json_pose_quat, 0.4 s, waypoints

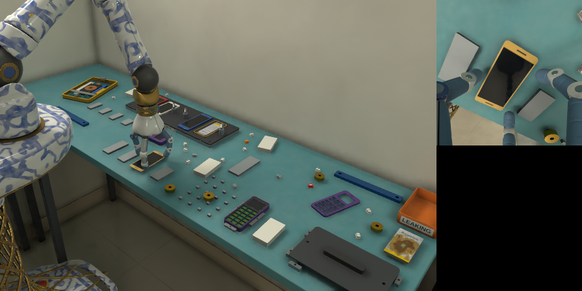R 350 -205 831, 0 1 -100, 4 -100 -1, 81, tips 0 -48 147, 42 24 147, -42 24 147. Base. Camera -365 -1036 1516, 67 53 -51, 63 -77 2
{"arm": {"position": [0.350, -0.205, 0.831], "rotation": [0.003, -1.000, -0.022, 0.000], "gripper": 0.081, "thumb": [0.000, -0.048, 0.147], "index": [0.042, 0.024, 0.147], "middle": [-0.042, 0.024, 0.147]}, "base": [0.000, 0.000, 0.000]}

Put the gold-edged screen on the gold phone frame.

{"arm": {"position": [0.352, -0.205, 0.815], "rotation": [0.003, -1.000, -0.023, 0.000], "thumb": [0.000, -0.049, 0.147]}}
